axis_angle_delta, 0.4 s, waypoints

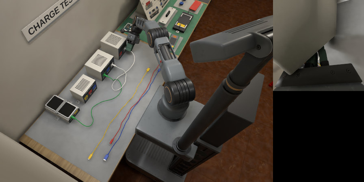R 498 -311 50, 2 67 -74, -1 -74 -67, 9. Base. Camera 41 520 1050, 22 -48 -85, -88 -47 4

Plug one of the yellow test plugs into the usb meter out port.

position: 0.0 0.0 0.0; gripper: 2.3
base: 0.0 0.0 0.0
